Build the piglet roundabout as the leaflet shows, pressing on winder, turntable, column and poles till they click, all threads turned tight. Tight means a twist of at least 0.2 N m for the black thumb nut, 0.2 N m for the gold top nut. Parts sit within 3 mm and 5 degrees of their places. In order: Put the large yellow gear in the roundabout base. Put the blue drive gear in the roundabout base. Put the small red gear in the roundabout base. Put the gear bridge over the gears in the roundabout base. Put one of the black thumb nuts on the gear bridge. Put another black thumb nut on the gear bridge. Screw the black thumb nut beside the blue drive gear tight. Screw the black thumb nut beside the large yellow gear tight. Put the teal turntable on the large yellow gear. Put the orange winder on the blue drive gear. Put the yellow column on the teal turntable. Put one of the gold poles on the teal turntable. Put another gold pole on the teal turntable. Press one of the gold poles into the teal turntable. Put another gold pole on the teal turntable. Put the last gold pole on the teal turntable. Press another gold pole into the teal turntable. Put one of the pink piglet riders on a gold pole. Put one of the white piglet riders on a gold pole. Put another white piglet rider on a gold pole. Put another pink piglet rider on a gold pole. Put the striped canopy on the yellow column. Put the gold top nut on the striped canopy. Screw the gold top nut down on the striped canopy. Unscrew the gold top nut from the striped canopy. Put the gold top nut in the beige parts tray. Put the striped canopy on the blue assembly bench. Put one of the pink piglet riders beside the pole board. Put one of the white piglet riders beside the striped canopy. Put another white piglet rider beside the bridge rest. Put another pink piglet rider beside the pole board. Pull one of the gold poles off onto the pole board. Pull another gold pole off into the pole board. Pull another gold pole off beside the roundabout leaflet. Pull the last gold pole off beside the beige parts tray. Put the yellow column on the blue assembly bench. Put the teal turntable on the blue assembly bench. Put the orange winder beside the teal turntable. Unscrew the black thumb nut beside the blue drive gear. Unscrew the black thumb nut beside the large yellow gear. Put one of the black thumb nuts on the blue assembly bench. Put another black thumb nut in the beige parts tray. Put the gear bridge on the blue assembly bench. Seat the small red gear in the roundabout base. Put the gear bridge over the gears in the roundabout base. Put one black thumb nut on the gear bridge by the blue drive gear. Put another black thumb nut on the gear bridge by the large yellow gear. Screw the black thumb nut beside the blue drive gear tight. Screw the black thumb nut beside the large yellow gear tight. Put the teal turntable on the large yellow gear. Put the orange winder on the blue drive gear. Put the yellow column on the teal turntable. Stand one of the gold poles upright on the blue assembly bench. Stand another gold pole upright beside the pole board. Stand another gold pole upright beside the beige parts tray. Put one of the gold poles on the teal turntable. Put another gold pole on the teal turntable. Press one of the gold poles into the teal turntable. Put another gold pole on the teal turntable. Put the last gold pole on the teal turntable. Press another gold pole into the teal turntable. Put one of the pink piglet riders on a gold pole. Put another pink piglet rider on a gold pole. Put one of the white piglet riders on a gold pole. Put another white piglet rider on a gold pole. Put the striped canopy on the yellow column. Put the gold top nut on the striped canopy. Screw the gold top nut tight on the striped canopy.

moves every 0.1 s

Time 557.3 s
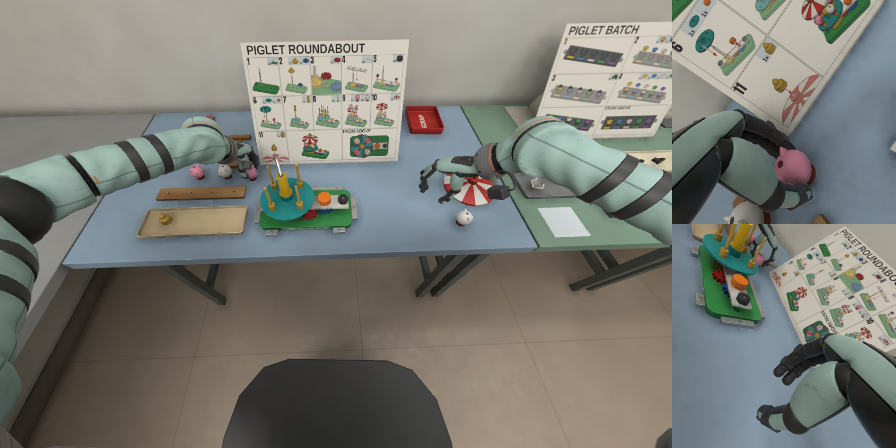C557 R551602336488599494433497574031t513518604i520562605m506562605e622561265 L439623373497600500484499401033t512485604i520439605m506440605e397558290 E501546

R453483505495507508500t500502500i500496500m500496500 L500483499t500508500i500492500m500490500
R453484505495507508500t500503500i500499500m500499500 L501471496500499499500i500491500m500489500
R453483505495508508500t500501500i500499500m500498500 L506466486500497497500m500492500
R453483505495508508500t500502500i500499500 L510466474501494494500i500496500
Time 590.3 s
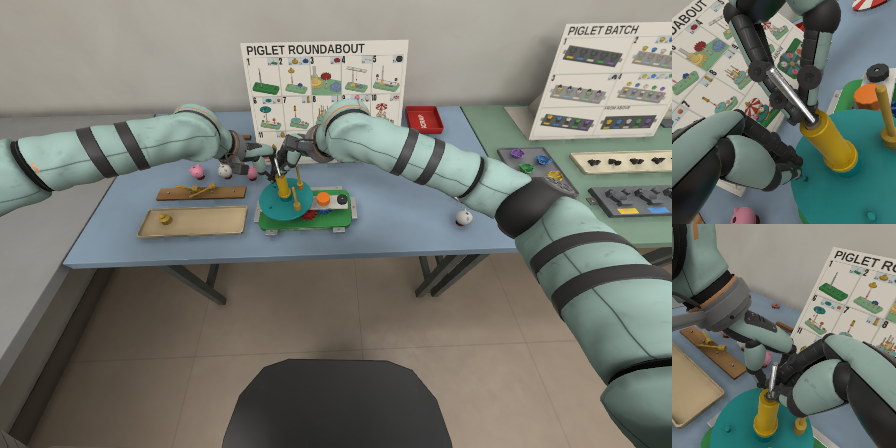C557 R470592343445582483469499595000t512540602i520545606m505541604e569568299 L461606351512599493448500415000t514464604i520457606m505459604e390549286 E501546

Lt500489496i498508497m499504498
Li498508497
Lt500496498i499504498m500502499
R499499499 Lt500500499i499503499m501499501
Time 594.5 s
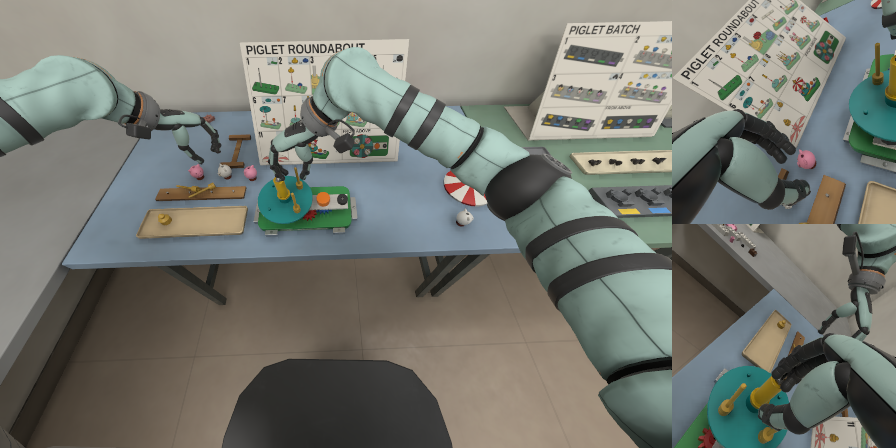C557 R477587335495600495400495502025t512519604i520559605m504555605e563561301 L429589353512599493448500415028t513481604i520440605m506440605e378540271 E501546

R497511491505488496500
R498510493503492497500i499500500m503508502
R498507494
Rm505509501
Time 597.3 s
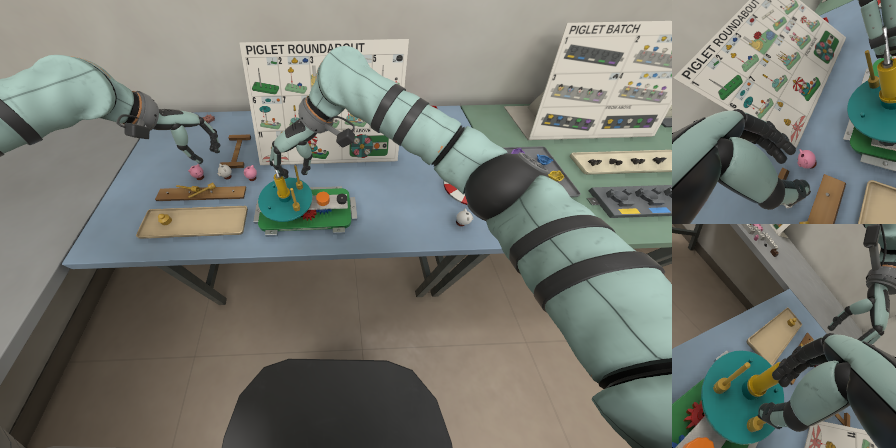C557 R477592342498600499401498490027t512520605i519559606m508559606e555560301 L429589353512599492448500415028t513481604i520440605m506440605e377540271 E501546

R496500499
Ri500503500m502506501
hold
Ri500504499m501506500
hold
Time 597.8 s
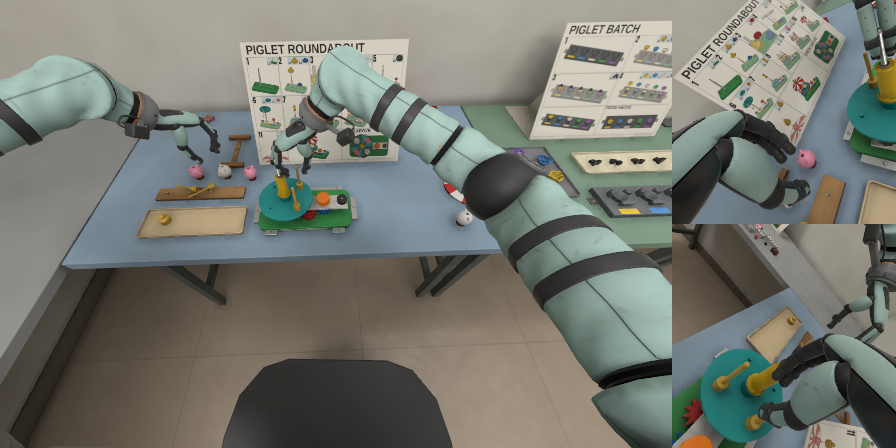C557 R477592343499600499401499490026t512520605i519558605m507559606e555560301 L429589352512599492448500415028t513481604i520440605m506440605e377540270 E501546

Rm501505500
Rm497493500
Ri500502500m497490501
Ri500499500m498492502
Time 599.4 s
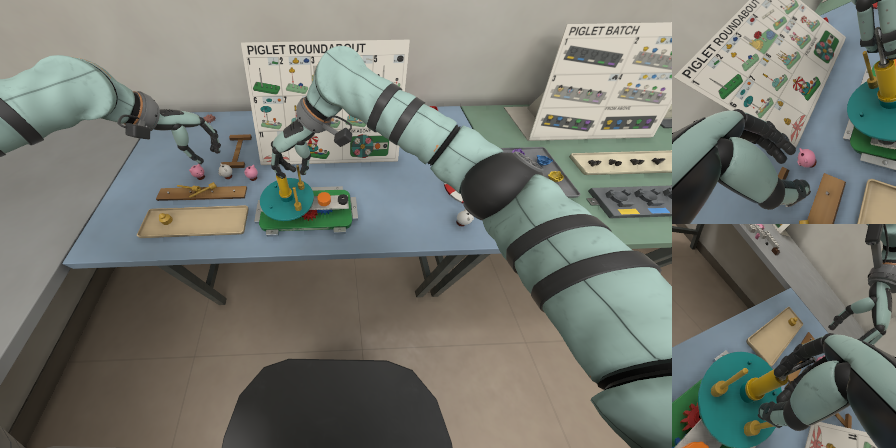C557 R477592343500600499401500489019t513520605i519563605m502540605e555560301 L429589353512599493448500415028t513481604i520440605m506440605e378540271 E501546

R501496497
R501496498m500498500
R501495498m501496499
R501494498m501495499
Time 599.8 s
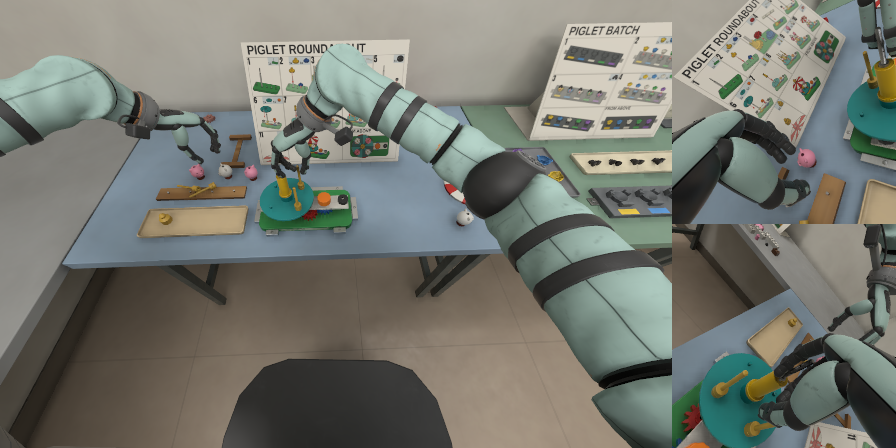C557 R477591342500600499401500489018t513520605i519563605m502539605e555560301 L429589353512599493448500415028t513481604i520440605m506440605e378540271 E501546

R501495498m501496499
hold
hold
hold
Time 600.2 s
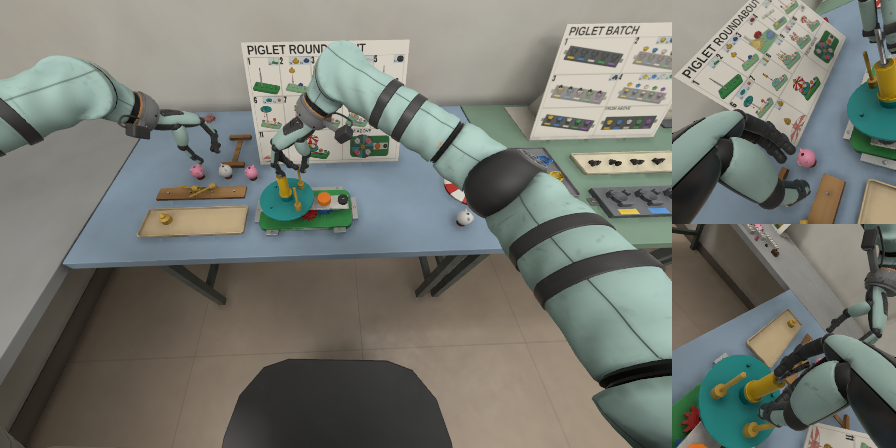C557 R477590342500600499401500489016t513520605i519563605m503535604e555559302 L429589353512599493448500415028t513481604i520440605m506440605e378540271 E501546

R501495499
R501491499
R501489498
R501488498
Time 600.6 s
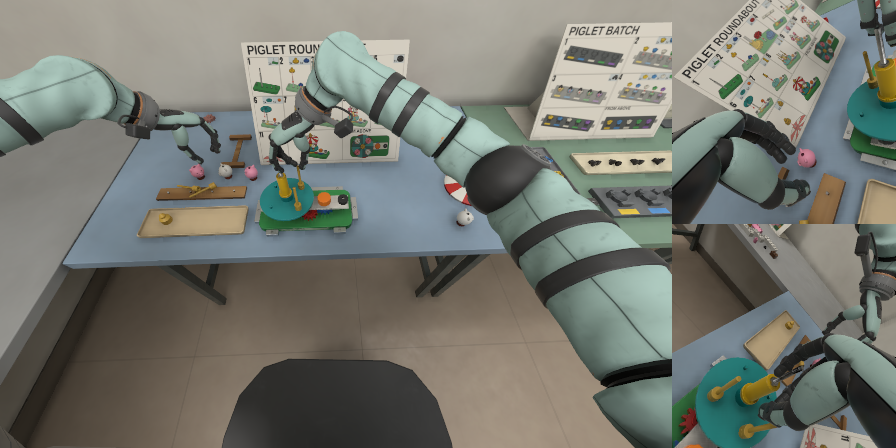C557 R477587342500600499401500489016t513520605i519563605m503535604e555558302 L429589353512599493448500415028t513481604i520440605m506440605e378540271 E501546

R501484499
R501480499
R501478499
R502480499
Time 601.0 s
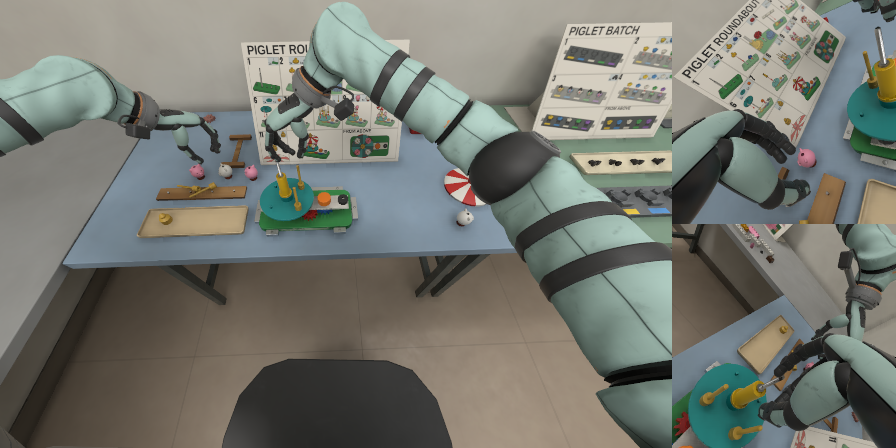C557 R477579342500600500401500489016t513520605i519563605m503535604e555553302 L429589353512599493448500415028t513481604i520440605m506440605e378540271 E501546

R501488498
R501495498
hold
hold
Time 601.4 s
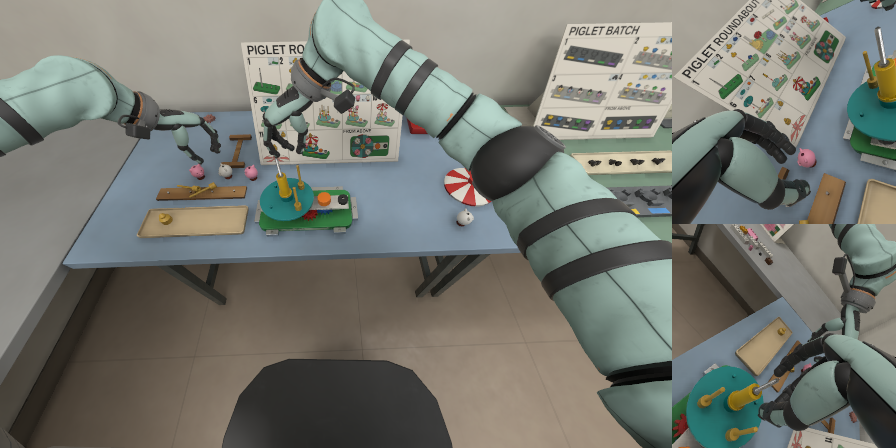C557 R477577342500600499401500489016t513520605i519563605m503535604e555552303 L429589353512599493448500415028t513481604i520440605m506440605e378540271 E501546

R500499492t500502499i501494500m500509501
R498500485t500498499i501497500m502526502
R498500481501500500500m502521501
R498500481t500498500m502516500
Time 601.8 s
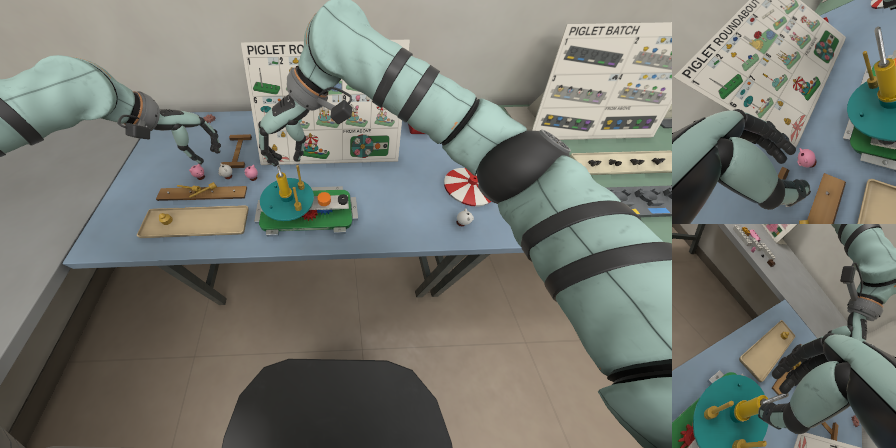C557 R476578336500600501401500489026t512519604i520560605m504555606e557553303 L429589353512599493448500415028t513481604i520440605m506440605e378540271 E501546

R498500482
R497500483m501503500
R499500489
hold
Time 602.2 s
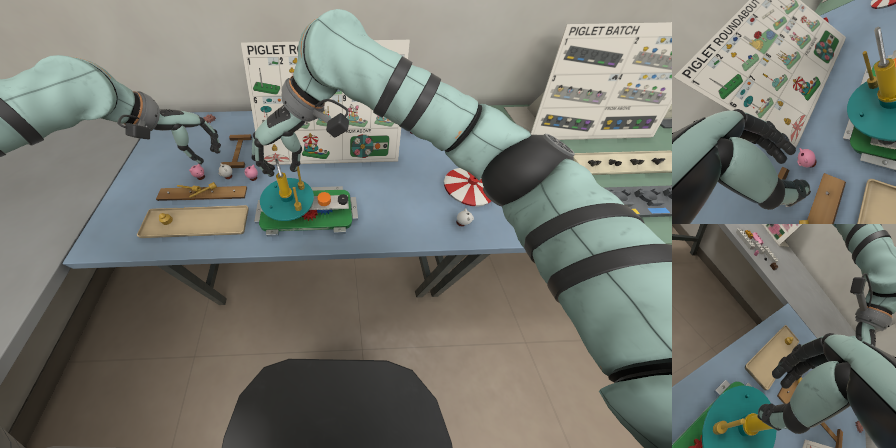C557 R475578331500600501401500490028t512519604i520560605m505559605e559554302 L429589353512599493448500415028t513481604i520440605m506440605e378540271 E501546

hold
R501498499
R501500499
R501510499
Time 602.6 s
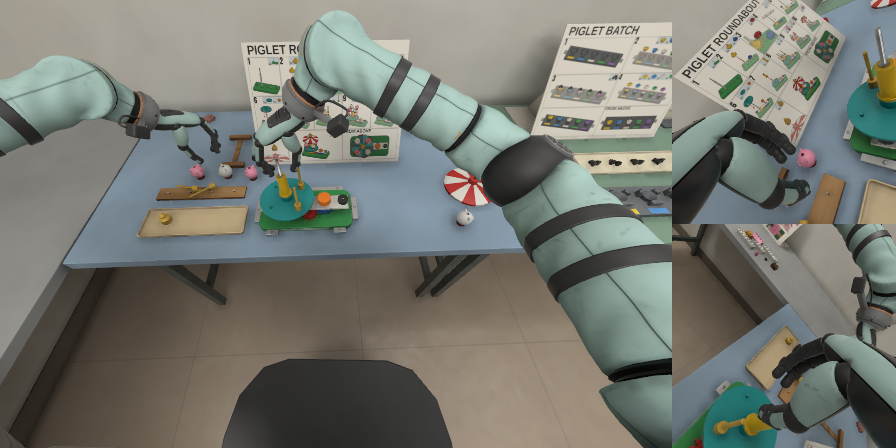C557 R475579331500600500401500489028t512519604i520560605m506559605e559554302 L429589353512599493448500415028t513481604i520440605m506440605e378540271 E501546

R501520498
R500524498
R500526499
R501526499
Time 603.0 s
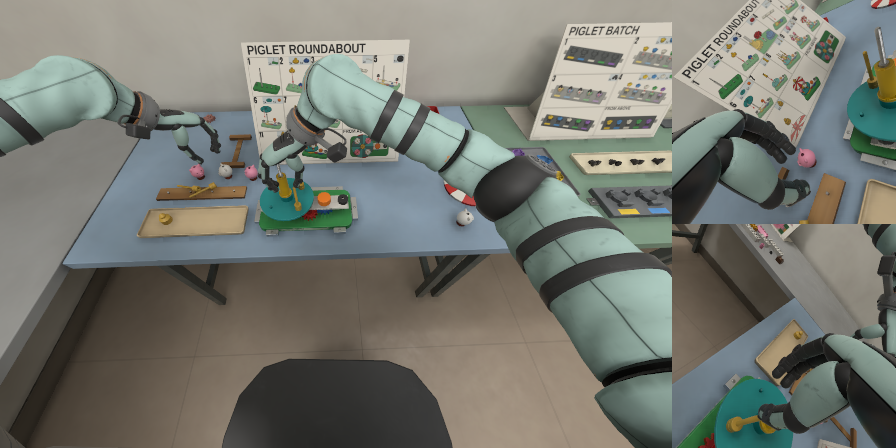C557 R474591331500600500401500489028t512519604i520560605m506559605e560561301 L429589353512599493448500415028t513481604i520440605m506440605e378540271 E501546

R501524499
R500516500500501499500
R498507502
R497501502500500500500
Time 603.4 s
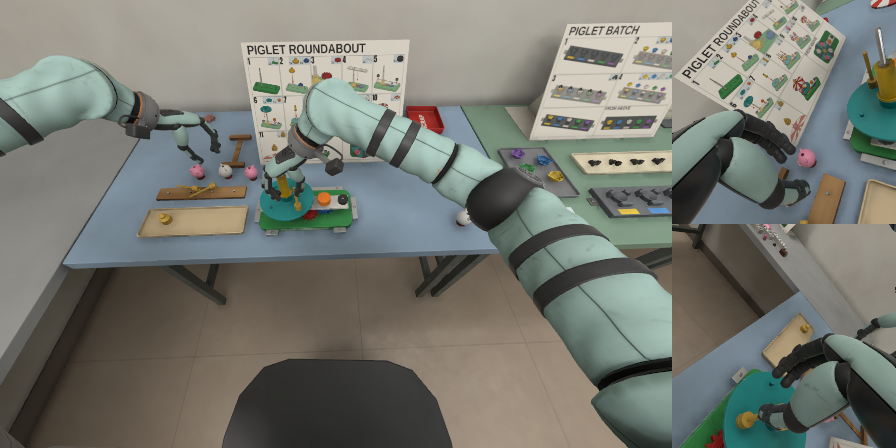C557 R473597332501600500401501490028t512519604i520560605m506559605e558566300 L429589353512599493448500415028t513481604i520440605m506440605e378540271 E501546

R498499501
R500498500
hold
hold
R500498501
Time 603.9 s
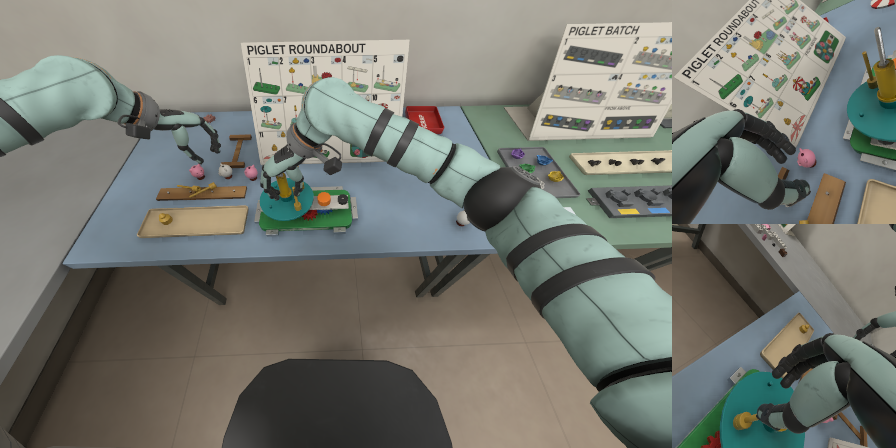C557 R473597332501600500401501490029t514518604i520560605m506559605e557565300 L429589353512599493448500415028t513481604i520440605m506440605e378540271 E501546

R499498501
R499499500t498501500
R500499500
Rt497502500
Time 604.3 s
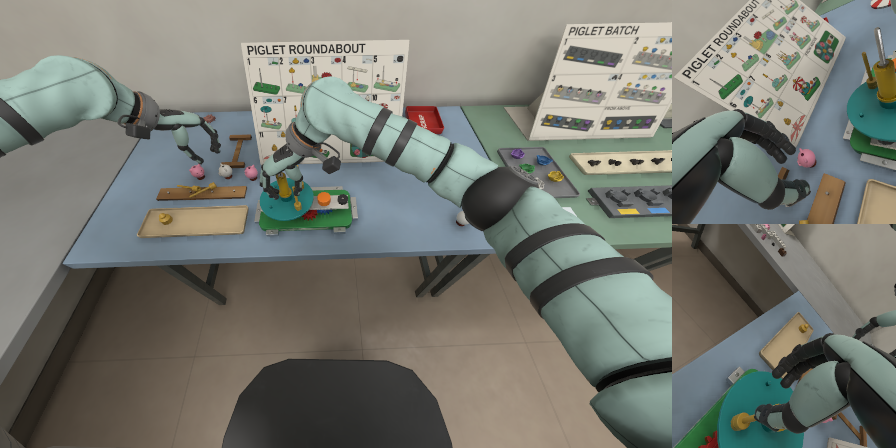C557 R473597333501600500400501490030t515517605i520560605m506559605e557565300 L429589353512599493448500415028t513481604i520440605m506440605e378540271 E501546

Rt496503500
hold
R499498500t496504499
R499498501
R498499502t495505499
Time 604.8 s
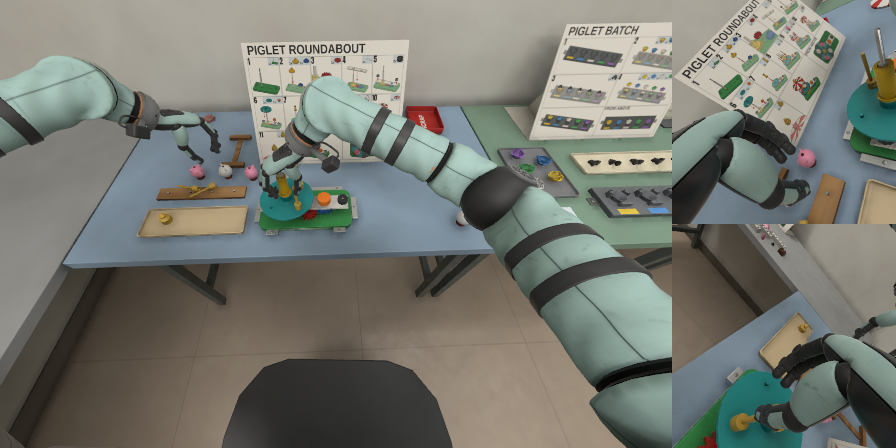C557 R472597333501600500400501490030t514517605i520560605m506559605e556565301 L429589353512599493448500415028t513481604i520440605m506440605e378540272 E501546

R498499502t495505499
Rt494506499
Rt493507499
Rt493508498
Rt492508498
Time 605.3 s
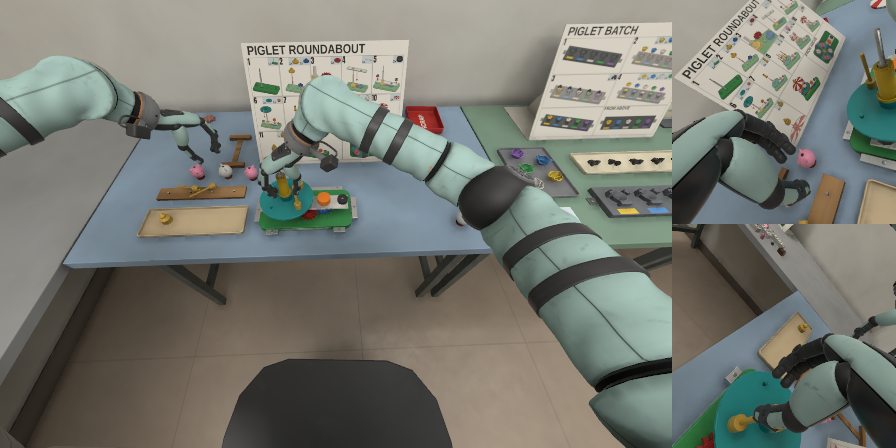C557 R472597334501600500400501490031t515516605i520560605m506559605e555565301 L429589353512599493448500415028t513481604i520440605m506440605e378540272 E501546

R500499500t492509498
R503499497t492508498
R506498493t494507498
R507493492t502498501
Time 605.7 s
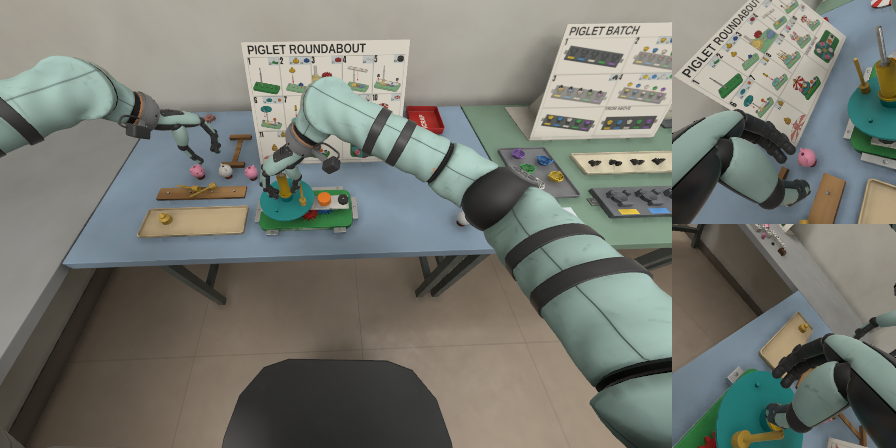C557 R473597332501600500400501490023t507524603i520560605m506559605e558565300 L429589353512599492448500415028t513481604i520440605m506440605e378540271 E501546

R507487493t505495501
R505482495
R501480498
R500486499
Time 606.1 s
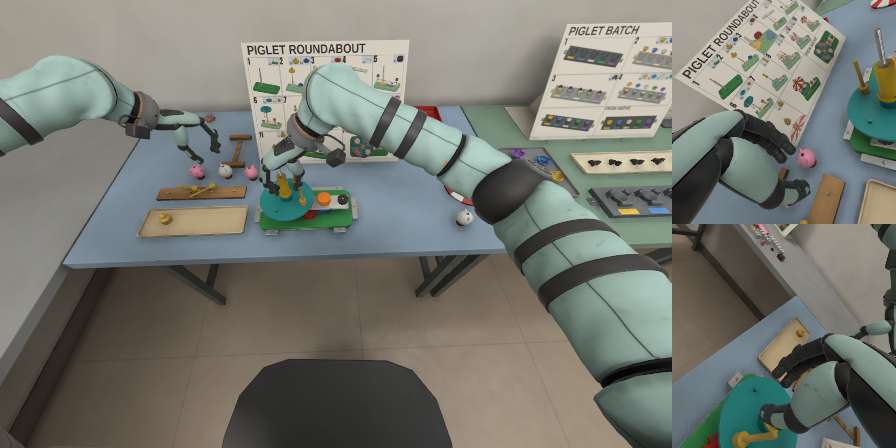C557 R474591331500600500401500490027t512520604i520560605m506559605e559562301 L429589353512599493448500415028t513481604i520440605m506440605e378540271 E501546

R501495499
hold
hold
hold
hold
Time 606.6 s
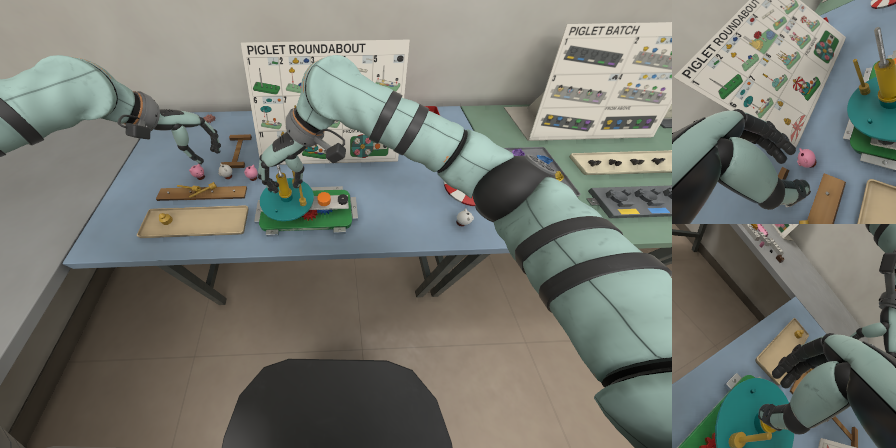C557 R474590331500600500401500490028t512519604i520560605m506559605e559561301 L429589353512599493448500415028t513481604i520440605m506440605e378540271 E501546

R504489500500502500500 L509498495500494496500t500503500i500497500m500497500
R508482503499504500500 L517497492499488492500
R517487507498509501500 L520496490499486491500i500498500
R524497512498515501500 L521496490499485491500
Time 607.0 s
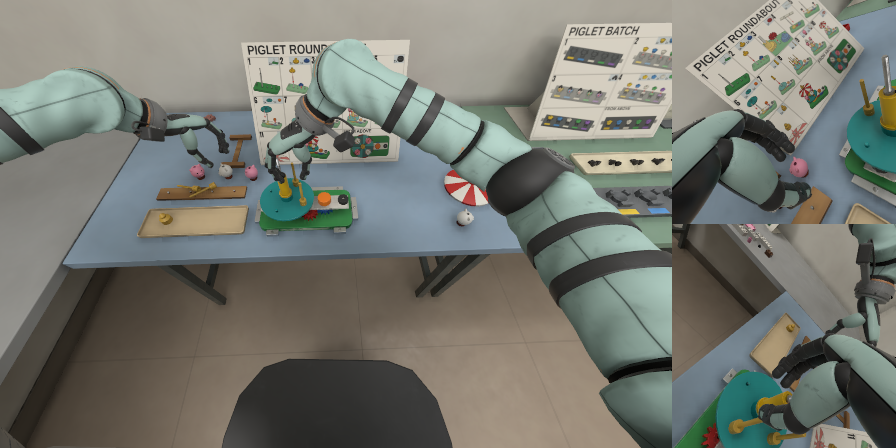C557 R479585334500600498400500501028t512519604i520560605m506559605e563559302 L436588350524597494464504407033t513483604i520437605m506437605e377539269 E501546

R525502515497517501500 L523497490498484490500
R521502516497517500500 L522497489498484490500
R512502517497517500500 L521498489499484490500e500495499
R503503518497517501500 L521498489499484490500e501497501
